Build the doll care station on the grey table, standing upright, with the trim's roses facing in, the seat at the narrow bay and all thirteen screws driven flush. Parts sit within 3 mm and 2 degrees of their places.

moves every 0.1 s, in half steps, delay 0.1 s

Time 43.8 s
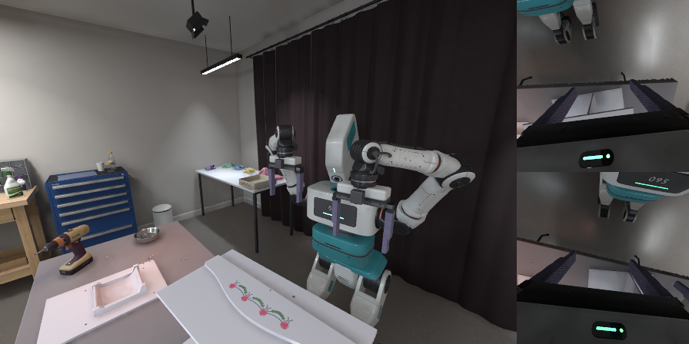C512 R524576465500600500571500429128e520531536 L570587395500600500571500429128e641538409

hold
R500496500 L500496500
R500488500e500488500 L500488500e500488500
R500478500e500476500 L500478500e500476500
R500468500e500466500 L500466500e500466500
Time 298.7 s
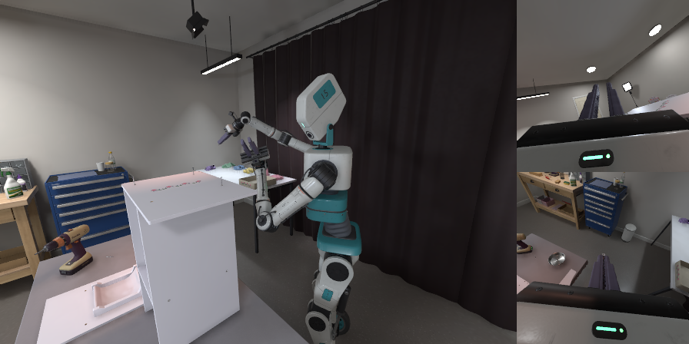C512 R431527617429558540549500587002e541524611 L486515470479446419404527507018e506607474

R499500502
hold
hold
B501500504
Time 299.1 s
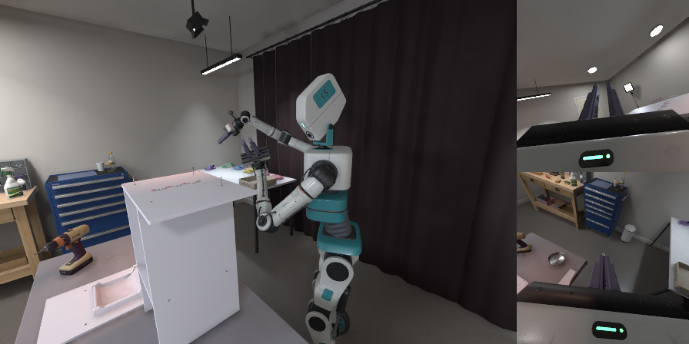C512 R430527618429558540549500587002e541524611 L486515470479445419404526507018e506607474

B502500512
B503500521
R497502496 L499500497 B503500529
B504500537
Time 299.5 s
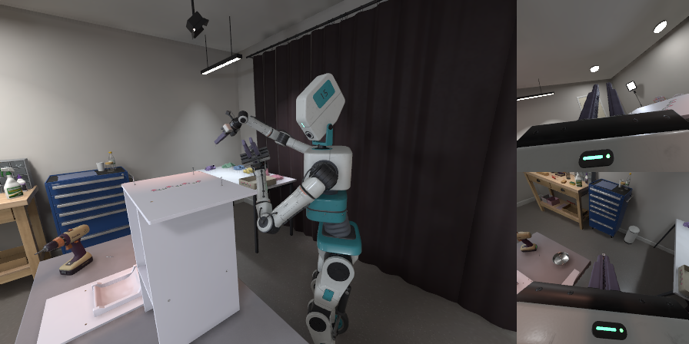C512 R425527610427558537545500589002e537524610 L487515466483445418404526503018e506607472

R499500497 L501500498 B505500545
B506500551
R499500497 B507501557
L501500498500498500500 B508501563
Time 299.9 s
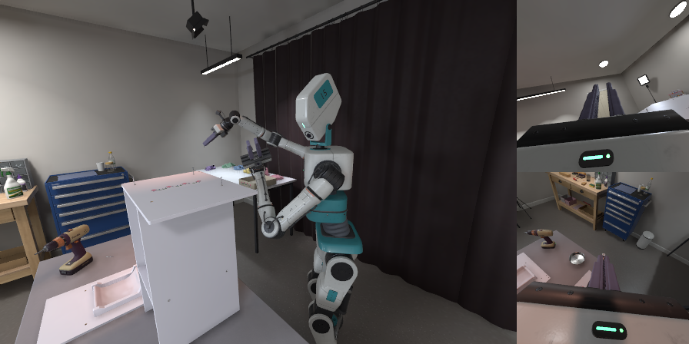C512 R409527582422558524530500596002e518524599 L494515449497445416404526487018e513607457

R500498497 B508501569
B508500573
B509500576
B509501579
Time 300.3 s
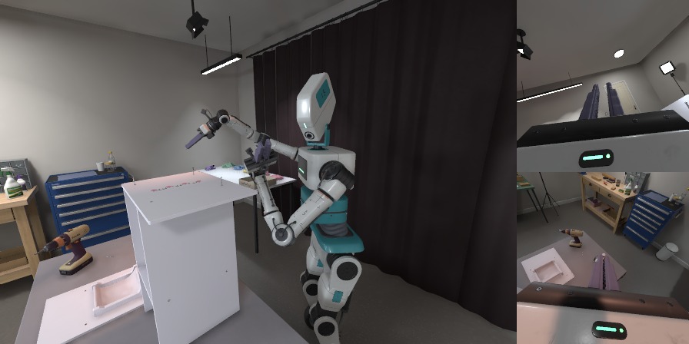C512 R396527546419558509511500599002e503524586 L506515432513445417409526468018e521607446

R499500498 B509501581
R500500497501498502500 L500502497 B509501581
R502500499 B510501581
B510501580
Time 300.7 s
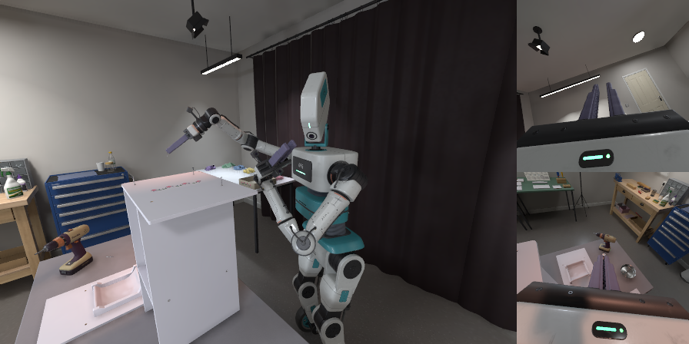C512 R391527491419557486482500598002e481524556 L528515412536445424421526444018e540607428

L500500500 B509500578
B508500575
R503498501498500501500 B508501572
R501498502 B508501568
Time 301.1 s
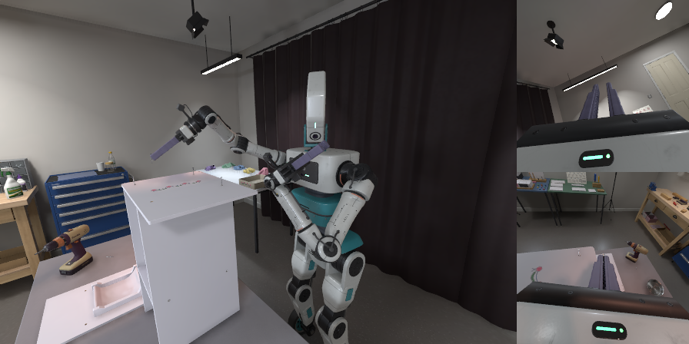C512 R397527451424557469463500593002e473524536 L547515401550445433435526429018e554607420

B507500562
B506500556
B506500550
R500498502 L498500500 B505500543
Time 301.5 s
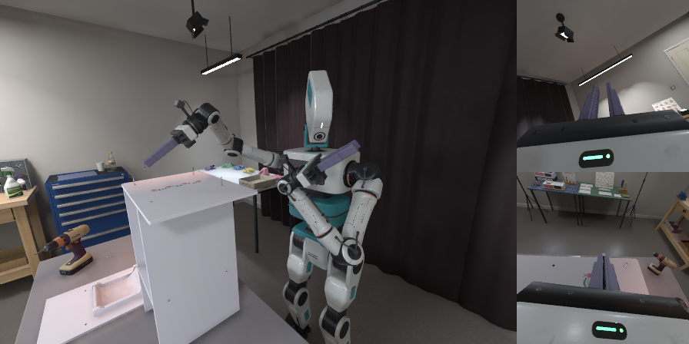C512 R411527413432557454445500583002e467525509 L568515395563445445450526417018e573607415

B504500535
R498500504 B503500526
B502500518
B501500510
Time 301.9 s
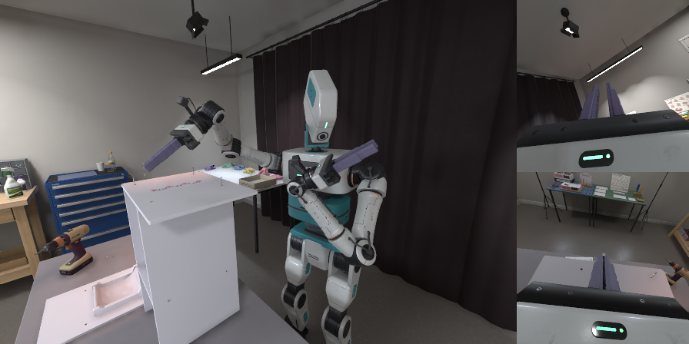C512 R419527398436557449438500578002e466525499 L577515393567445450458526413018e580607414

R498500502 L498500502500502500500
hold
hold
hold
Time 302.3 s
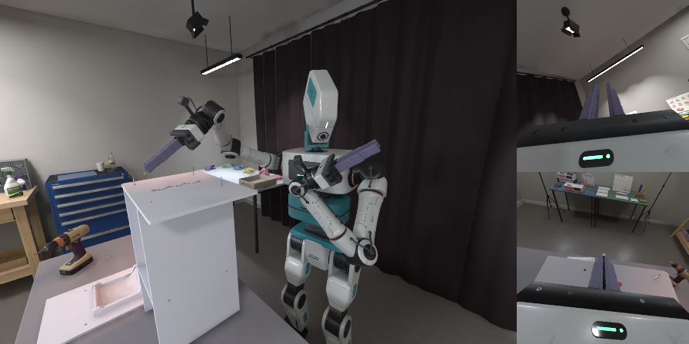C512 R419527398436557448437500578002e466525499 L577515394567445450457526413018e580607414

hold
R500500500 E494498
E474492
E442483
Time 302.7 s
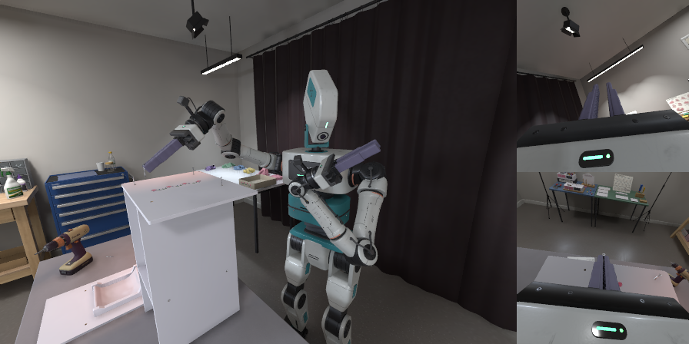C512 R419527398436557448437500578002e466525499 L577515394567445450457526413018e580607414

E409473
E382465
E368460
E368460
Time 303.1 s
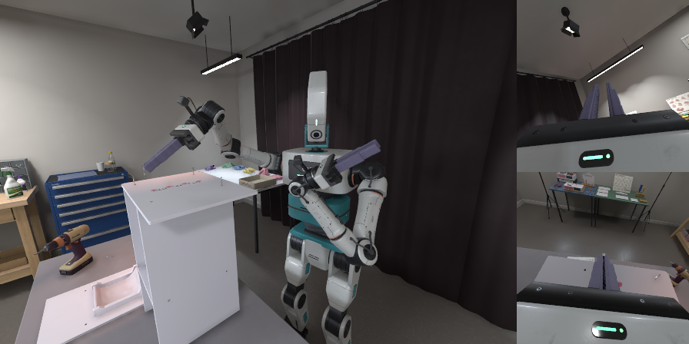C512 R419527398436557448437500578002e466525499 L577515394567445450457526413018e580607414

E382464
E410473
E445484
hold
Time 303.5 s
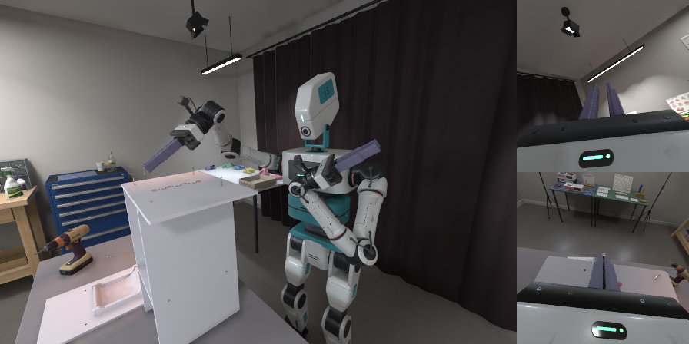C512 R419527398436557448437500578002e466525499 L577515394567445450457526413018e580607414

hold
hold
hold
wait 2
R508508496
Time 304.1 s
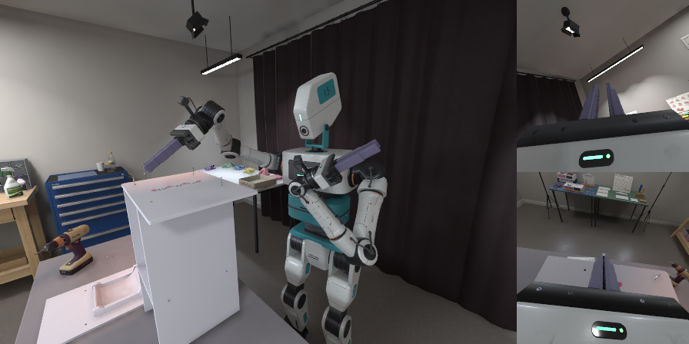C512 R419527398436557448437500578002e466525499 L577515394567445450457526413018e580607414

R513516493
R506524492
R496526492
R495516493501498498500
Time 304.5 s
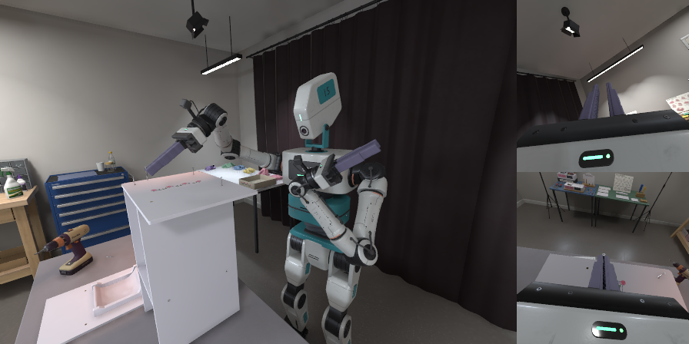C512 R421531396436557448437500578002e465527498 L577515394567445450457526413018e580607414

R500504497
hold
hold
hold
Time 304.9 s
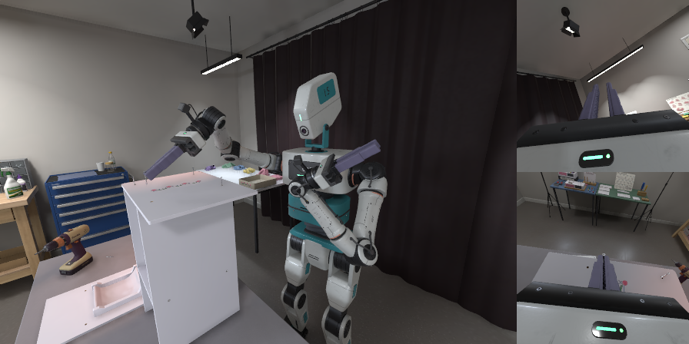C512 R421532396437558448436500577002e465527498 L577515394567445450457526413018e580607414

hold
hold
R510512485
R521524471499500502500
R526530464
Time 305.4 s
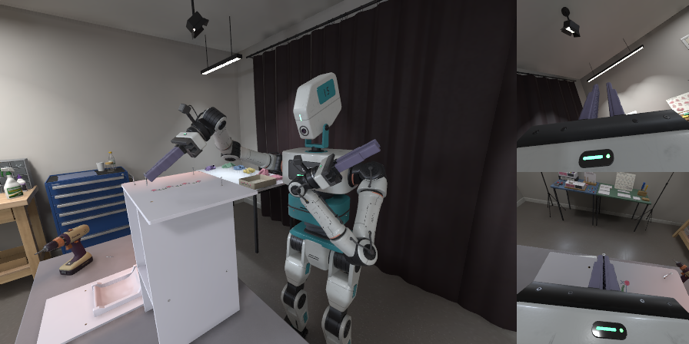C512 R422534394437558448436500577002e466528497 L577515394567445450457526413018e580607414

R523530468
R513528480
R508526491500500500500
R503522497
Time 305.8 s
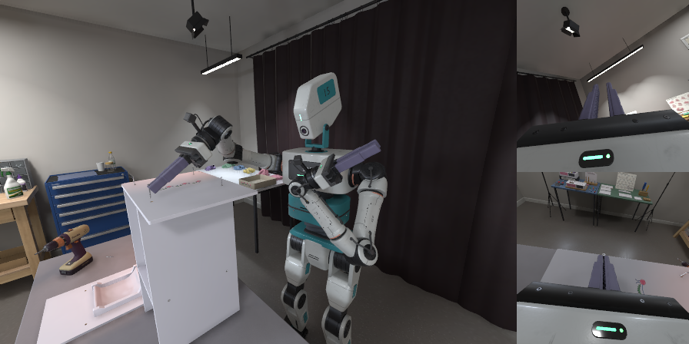C512 R426541388436557448437500577002e468531493 L577515394567445450457526413018e580607414

R500518500
R499514502
R500514500
R500510500
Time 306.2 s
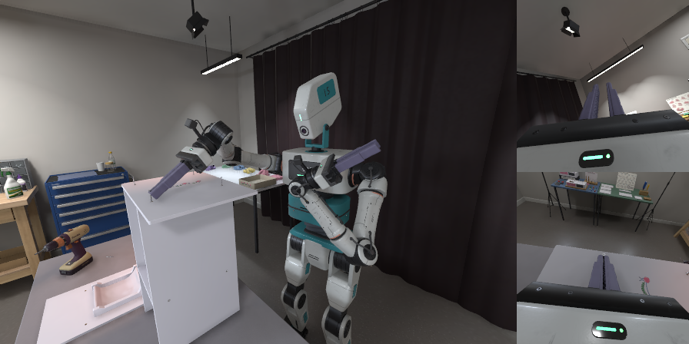C512 R426544388436557448437500577002e467533493 L577515394567445450457526413018e580607414

hold
hold
R500502500500500500515
hold
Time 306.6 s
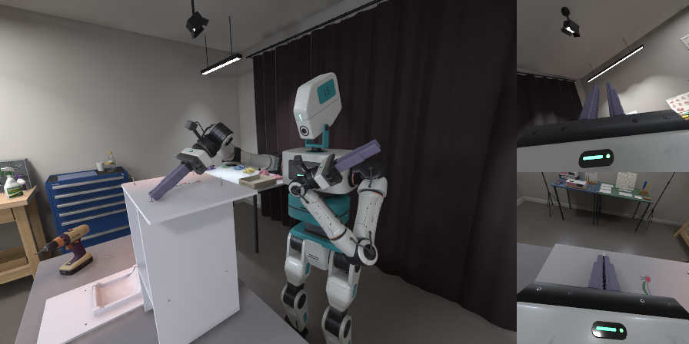C512 R426544388436557448437500577003e467533493 L577515394567445450457526413018e580607414

hold
hold
hold
hold
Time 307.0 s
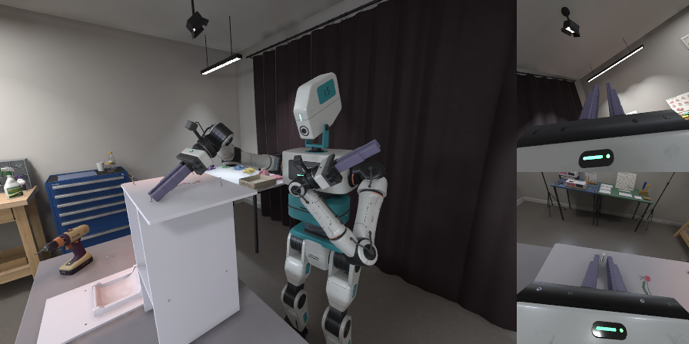C512 R426545388436557448437500577018e467533494 L577515394567445450457526413018e580607414

hold
hold
hold
hold
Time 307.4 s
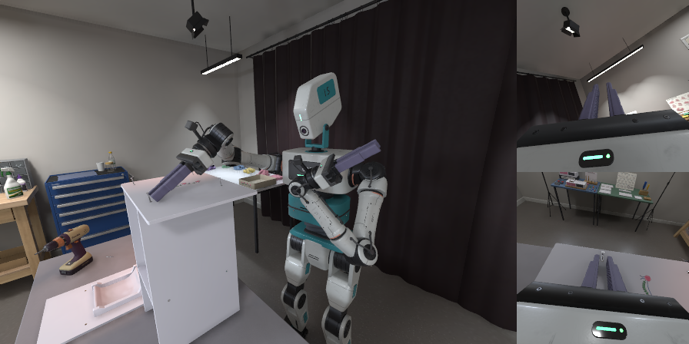C512 R426545388436557448437500577018e467533493 L577515394567445450457526413018e580607414

R511482509
R523466519
R527460521
R522466518
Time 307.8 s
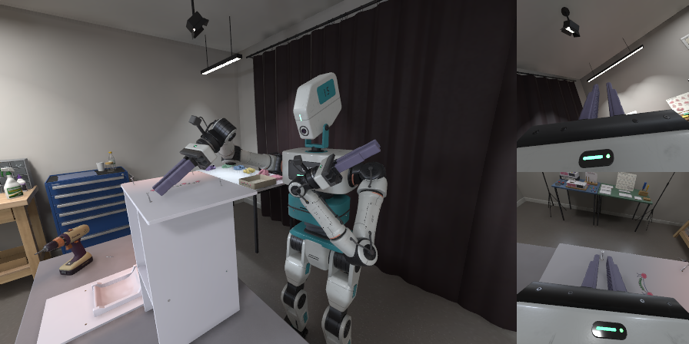C512 R430540391436557448437500577018e466532495 L577515394567445450457526413018e580607414

R512480510
hold
hold
hold
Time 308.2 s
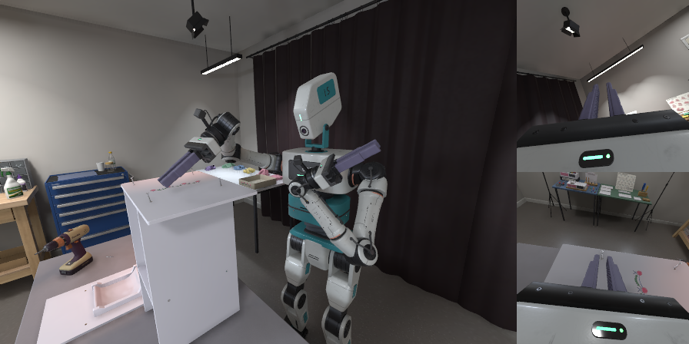C512 R432536392436557448437500577018e466529496 L577515394567445450457526413018e580607414

hold
R500500500 B498500495
B493500485
B487500474
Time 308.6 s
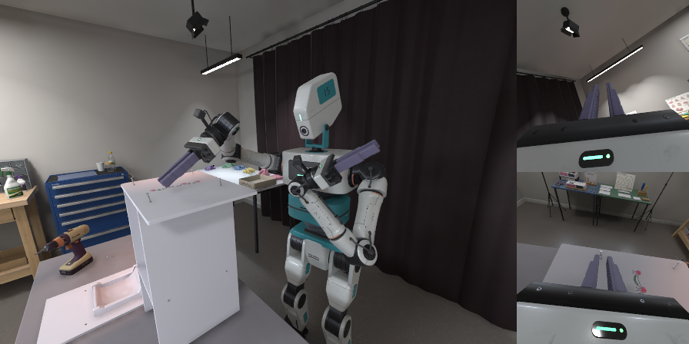C512 R430537396435557449438500579018e467529499 L575515394566445449456527414018e579607415

R499498504 L499498504 B482501463
R499498504 B478501454
B474501445
R501500503 B471501437
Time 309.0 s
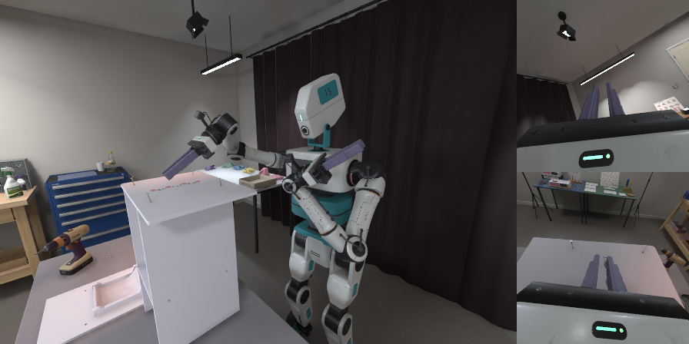C512 R424537419430557457447500585018e471529513 L568515400560445442446526420018e575607419

R500498504500502500500 B468502431
L499500502 B466503427
L500500500 B464503424
B463503422
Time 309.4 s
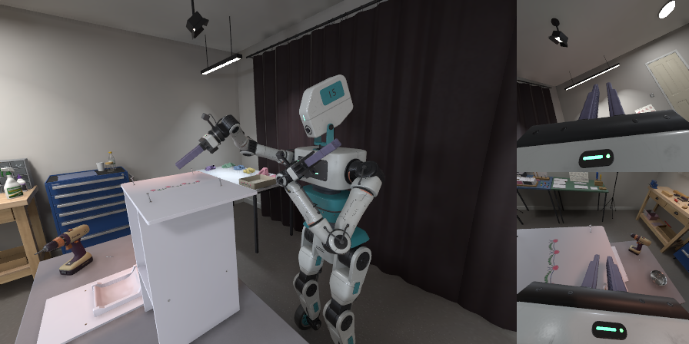C512 R418537469421557476470500596018e489529552 L553515417544445429429526435018e564607434

B464502422
B465502424
B466502428
B469502434
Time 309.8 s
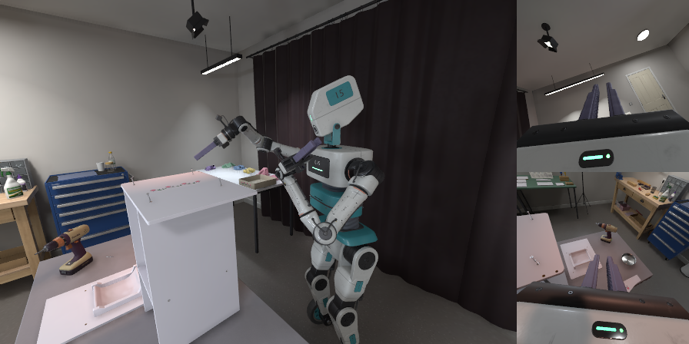C512 R425536518418557494493500600018e513529582 L544515435527445421415526454018e559607449

B472502440
B476502448
B480501457
R500502496 L500500496 B485500467
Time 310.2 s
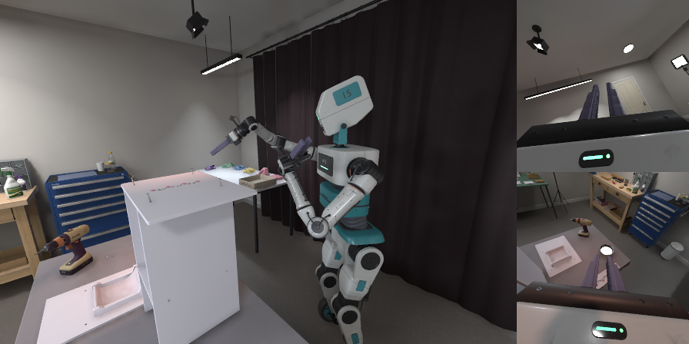C512 R436536549418557508510500600018e533529598 L541515448513445417409526468018e557607460

B489500477
L500502498 B495500489
R497500496 B501500496
B507500495
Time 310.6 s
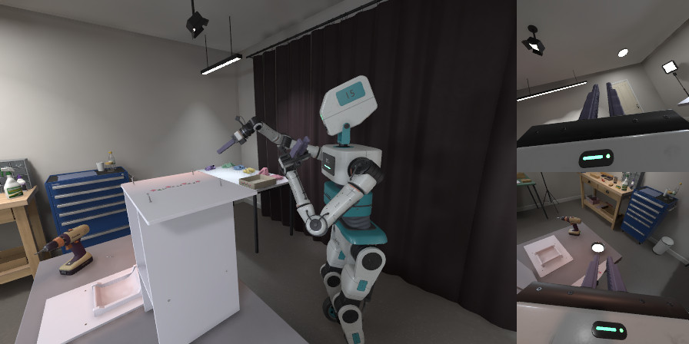C512 R440536557418557512514500599018e539529602 L540515452510445417408526472018e557607463

B514500490
B522500484
R498502502500498500500 B529499478
B535499473
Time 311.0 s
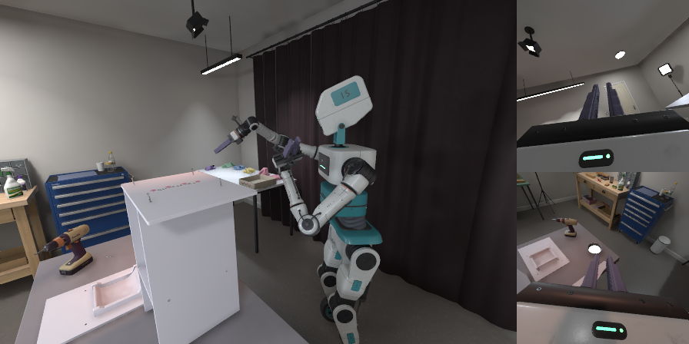C512 R434536564419557515518500598018e535529604 L530515455506445416407526476018e549607465

B540499469
R498502502 B546499465
L498500500 B551498461
B556498457
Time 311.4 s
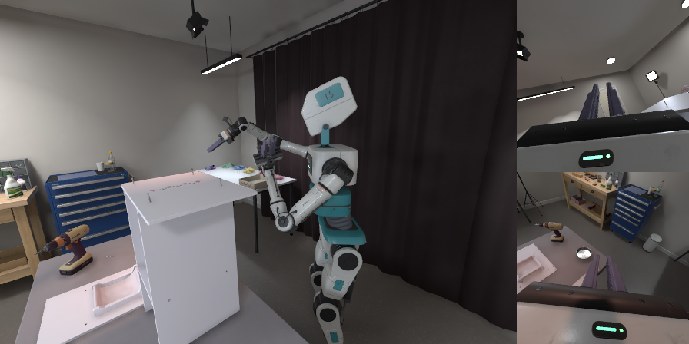C512 R419536584420556522527500596018e525529614 L504515465498445416405526485018e526607473

B560497454
B564497451
B567497449
R499500503 B569497447
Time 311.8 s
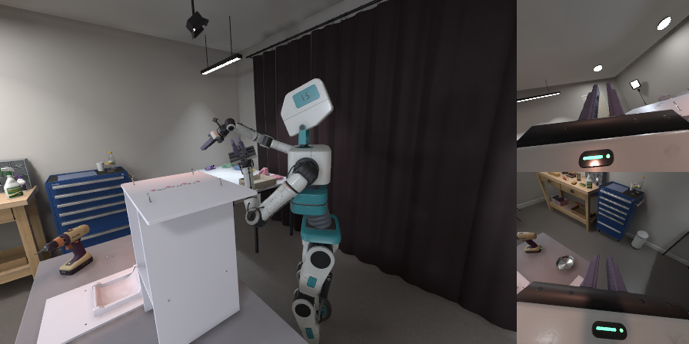C512 R402536615425557533540500592018e511529629 L468515486486445417404526499018e492607489

B570496446
R501500502500502500500 B571496446
B572496446
B571497446
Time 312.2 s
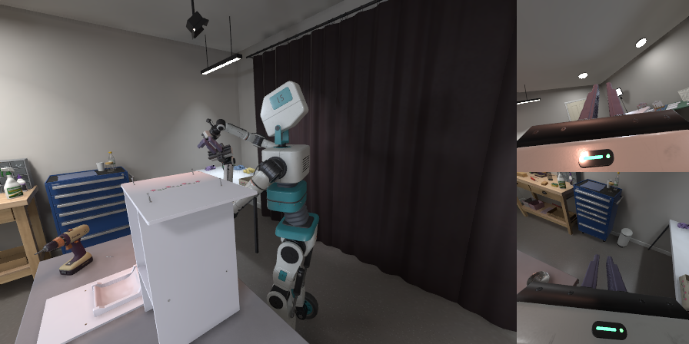C512 R387537653431557546555500583018e498529648 L432515515473445421405526515018e456607514

B569497447
B567497449
B564497451
B561497453
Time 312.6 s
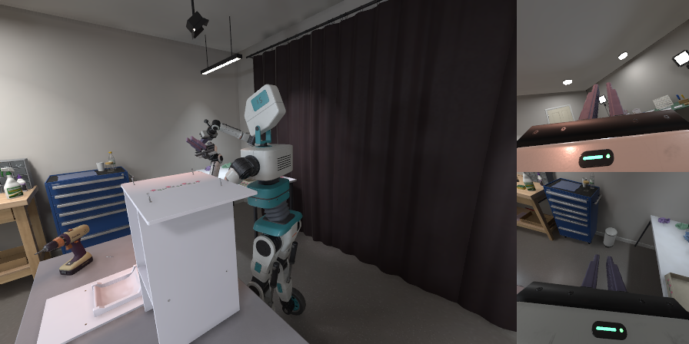C512 R379537692440557556568500573018e487529670 L401515548460445426408526530018e425607544

B557497456
R501498499 B553498460
B548499464
B542499468
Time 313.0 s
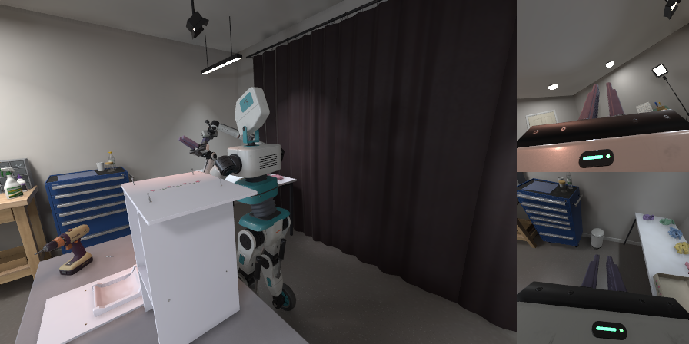C512 R378537728448557564578500563018e481529693 L378515582450445433413526543018e399607579

B536499472
R501498498 B530499477
B523500482
R498498496 L501500496 B516500488
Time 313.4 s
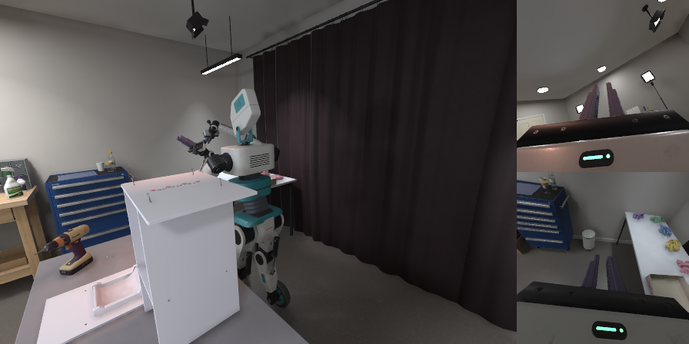C512 R379537744453557568582500557018e479529701 L370515599446445436417526548018e391607593

B509500493
hold
hold
hold
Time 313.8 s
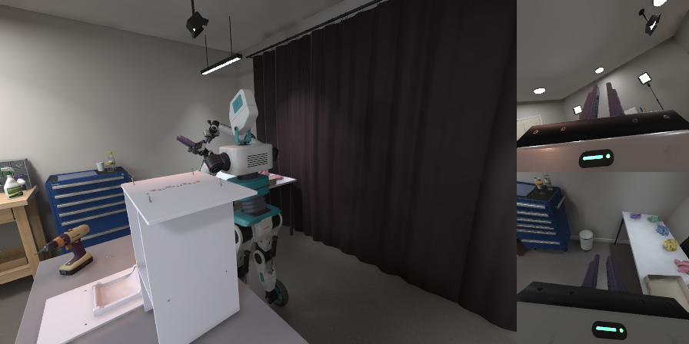C512 R379537748454557568583500556018e478529704 L368515604445445437417526550018e387607598

hold
L499500502
hold
hold
E501500
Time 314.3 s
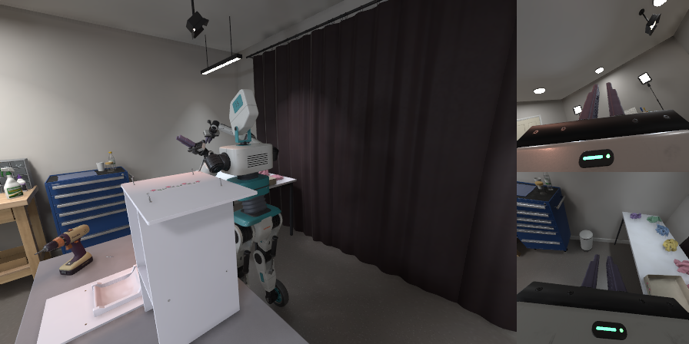C512 R379536748454557569583500556018e479529704 L368515603444445437418526550018e388607598

E512503
E536509
E568518
E600527
E626534
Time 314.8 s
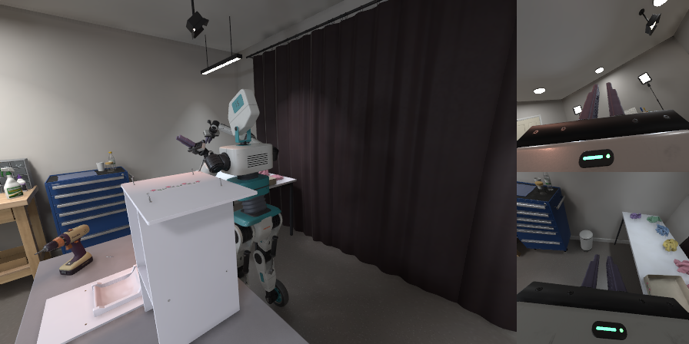C512 R379536748454557569583500556018e479529704 L368515603444445437418526550018e388607598

E642539
E647540
E639537
E620532
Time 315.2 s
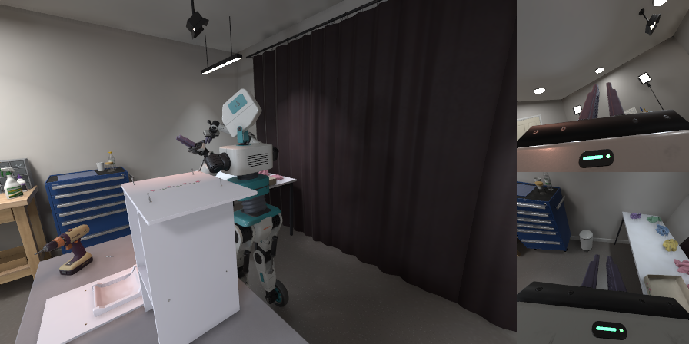C512 R379536748454557569583500556018e479529704 L368515603444445437418526550018e388607598

E591524
E555515
hold
hold
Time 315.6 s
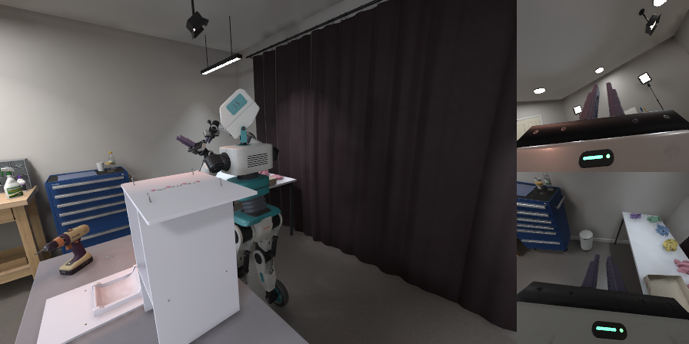C512 R379536748454557569583500556018e479529704 L368515603444445437418526550018e388607598

hold
hold
hold
hold
L484512501482504507496
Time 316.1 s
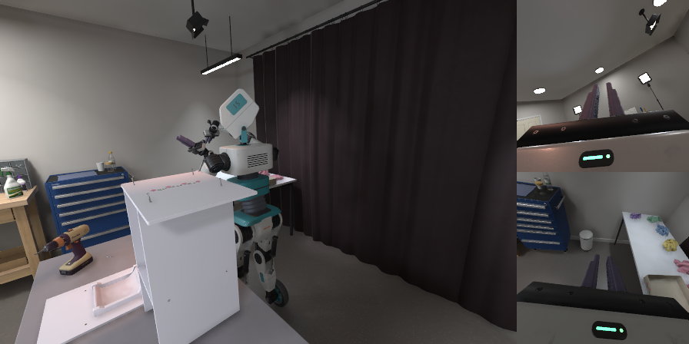C512 R379536748454557569583500556018e479529704 L368515603444445437418526550018e388607598

L467528503465506513500
L454540505451508518500
L450546506443510521500
L451554508439510520500e468472291
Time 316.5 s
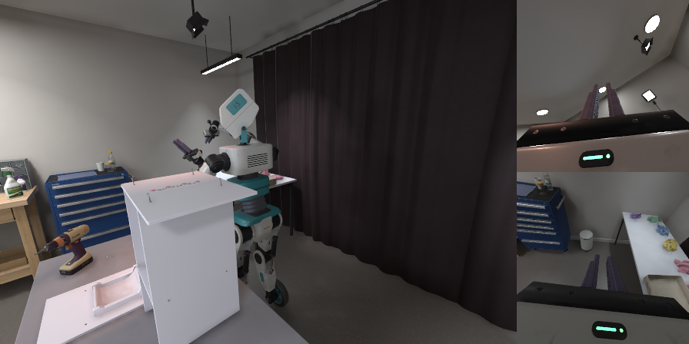C512 R379536748454557568583500556018e479529704 L359523605450421464417532545014e381613564

L456558507441510520500e471434304
L458562508440512522500
L460566506440510522500
L462570504441510520500
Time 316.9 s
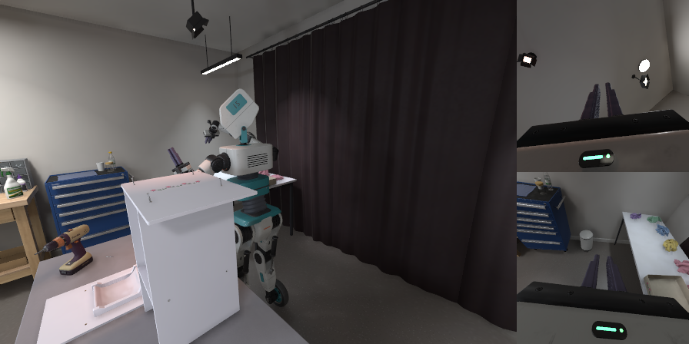C512 R379536748454557568583500556018e479529704 L349537606464407509414537535014e376593525

L464574505441510520500
L469580502440510522500
L471586500440510522500
L474590497441510520500
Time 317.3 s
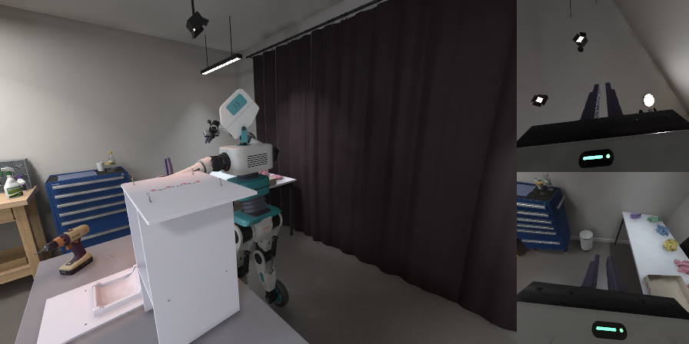C512 R379536748454557568583500556018e479529704 L342555607482418554410536525014e373565514

L477594493441510520500
L478598489440510522500
L479604485440510522500
L477608481440510522500
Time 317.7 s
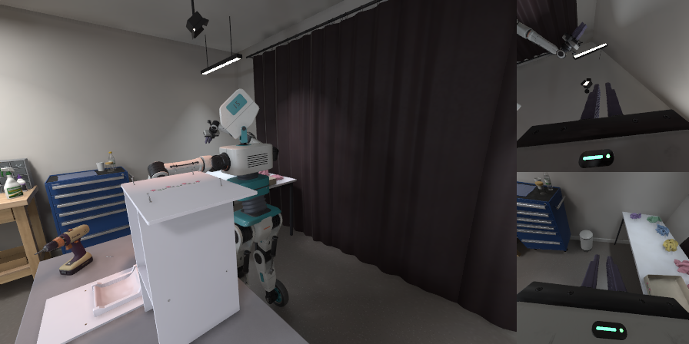C512 R379536748454557568583500556018e479529704 L338574605497444583407531518014e371553514

L478612477438510522500
L477614473438510522500
L474614470440510522500
L470616465440510522500
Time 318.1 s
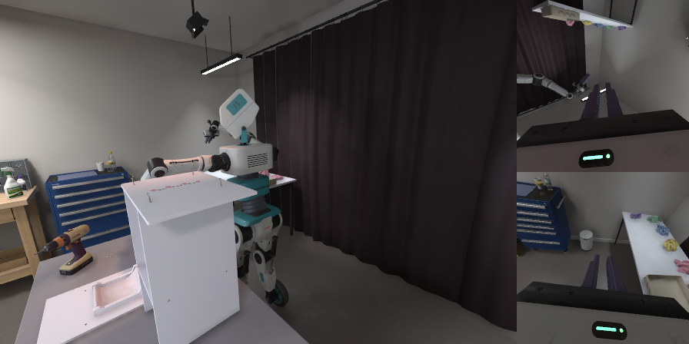C512 R379536748454557568583500556018e479529704 L333598599511488599403522514014e370548516

L468618459438510522500
L462614455438512522500
L459610453438512522500
L457598452445508519500
